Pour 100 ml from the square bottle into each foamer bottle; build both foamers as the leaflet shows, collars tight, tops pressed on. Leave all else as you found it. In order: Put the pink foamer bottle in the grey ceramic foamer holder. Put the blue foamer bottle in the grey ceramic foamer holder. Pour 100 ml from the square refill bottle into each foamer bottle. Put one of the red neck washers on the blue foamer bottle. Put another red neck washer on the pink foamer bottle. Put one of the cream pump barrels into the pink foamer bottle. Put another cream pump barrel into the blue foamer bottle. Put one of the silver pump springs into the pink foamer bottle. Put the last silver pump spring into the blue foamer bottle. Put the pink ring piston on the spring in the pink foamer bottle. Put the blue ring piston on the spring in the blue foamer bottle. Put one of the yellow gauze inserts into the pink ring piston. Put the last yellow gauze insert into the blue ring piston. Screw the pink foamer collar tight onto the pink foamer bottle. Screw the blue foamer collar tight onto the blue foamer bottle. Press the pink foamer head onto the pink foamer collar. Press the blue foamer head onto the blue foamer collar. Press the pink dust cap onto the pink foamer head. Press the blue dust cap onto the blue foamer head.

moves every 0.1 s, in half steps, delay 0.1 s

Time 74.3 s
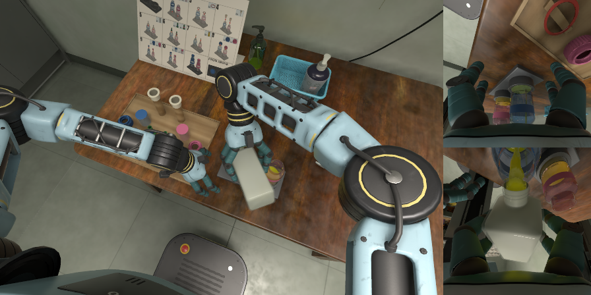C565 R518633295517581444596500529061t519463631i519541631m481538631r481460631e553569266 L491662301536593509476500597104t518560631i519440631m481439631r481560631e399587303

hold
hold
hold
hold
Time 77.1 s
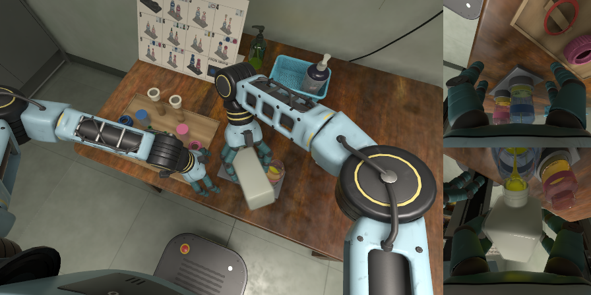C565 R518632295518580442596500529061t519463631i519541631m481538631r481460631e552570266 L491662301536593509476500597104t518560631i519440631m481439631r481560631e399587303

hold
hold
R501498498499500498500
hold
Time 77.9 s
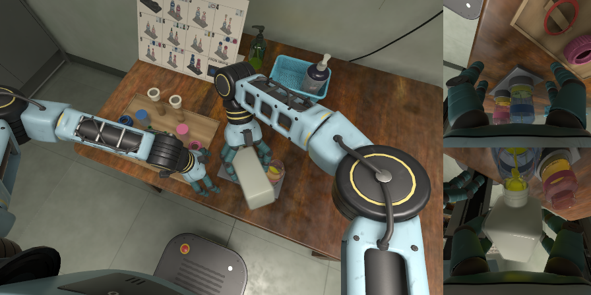C565 R518632296518579441596500529061t519463631i519541631m481538631r481460631e551570267 L491662301536593509476500597104t518560631i519440631m481439631r481560631e399587303

hold
Re490496503
hold
R504504493511500503500
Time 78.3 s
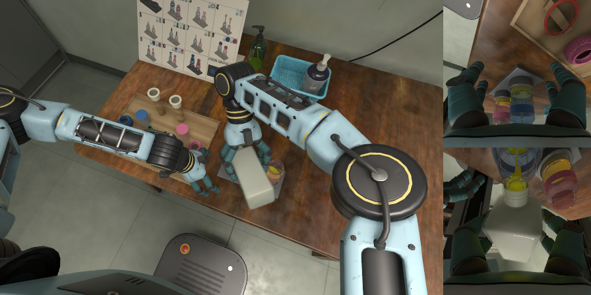C565 R518632296518578440596500529061t519463631i519541631m481538631r481460631e550569267 L491662301536593509476500597104t518560631i519440631m481439631r481560631e399587303

R505508490523500506500e542472485
R505510488528500508500
R505508488525500507500
hold
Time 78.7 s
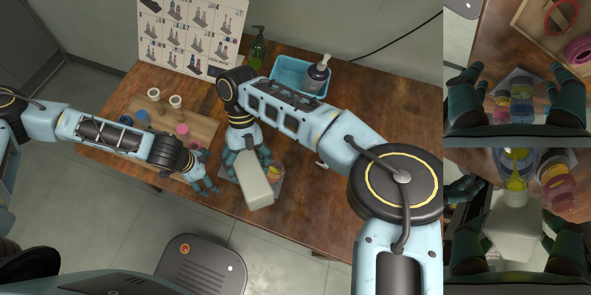C565 R519634295516585450596500529061t519463631i519541631m481538631r481460631e557565264 L491662301536593509476500597104t518560631i519440631m481439631r481560631e399587303

R501502496507500504500
R499500498
hold
hold
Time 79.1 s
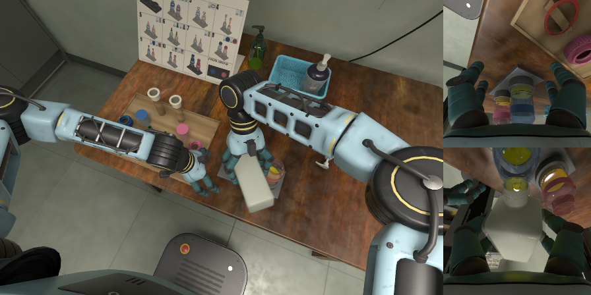C565 R519635294514588454596500529061t519463631i519541631m481538631r481460631e559564263 L491662301536593509476500597104t518560631i519440631m481439631r481560631e399587303

hold
hold
hold
hold
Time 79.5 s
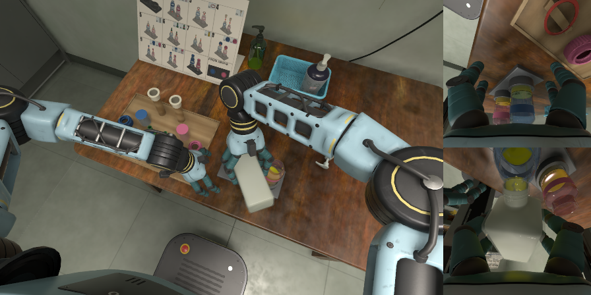C565 R519635294514588454596500529061t519463631i519541631m481538631r481460631e559564263 L491662301536593509476500597104t518560631i519440631m481439631r481560631e399587303

hold
hold
hold
hold
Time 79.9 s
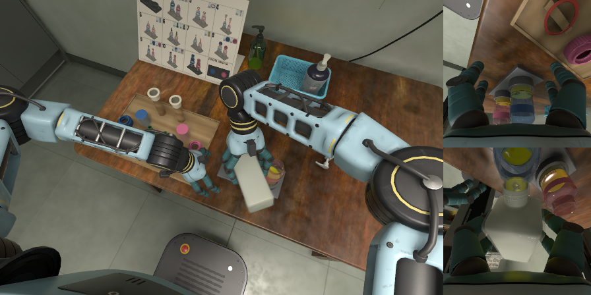C565 R519635294514588454596500529061t519463631i519541631m481538631r481460631e559564264 L491662301536593509476500597104t518560631i519440631m481439631r481560631e399587303

hold
hold
hold
hold
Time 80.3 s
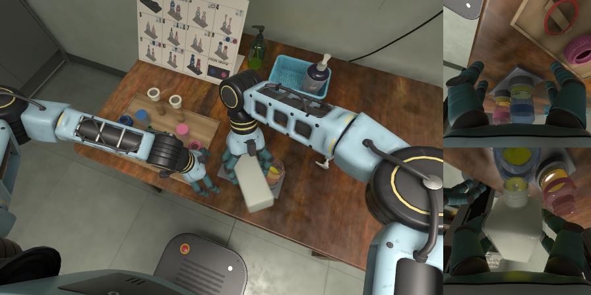C565 R519635294514588454596500529061t519463631i519541631m481538631r481460631e559564264 L491662301536593509476500597104t518560631i519440631m481439631r481560631e399587303

hold
hold
hold
hold
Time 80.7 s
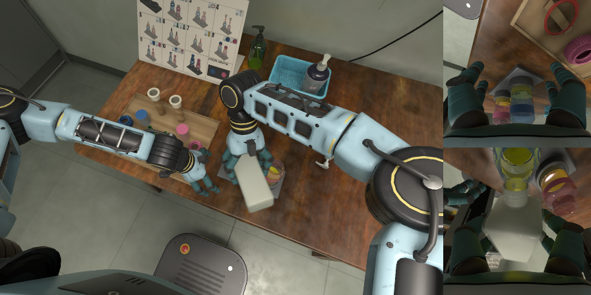C565 R519635294514588454596500529061t519463631i519541631m481538631r481460631e559564264 L491662301536593509476500597104t518560631i519440631m481439631r481560631e399587303

hold
hold
hold
hold
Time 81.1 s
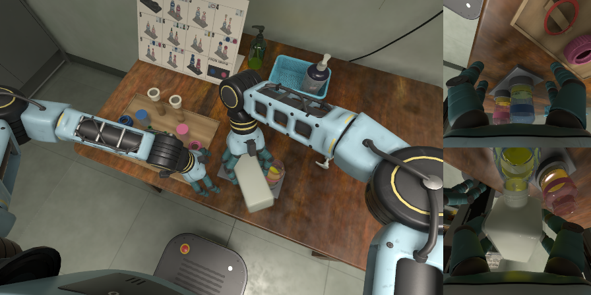C565 R519635294514588454596500529061t519463631i519541631m481538631r481460631e559564264 L491662301536593509476500597104t518560631i519440631m481439631r481560631e399587303

hold
hold
hold
hold
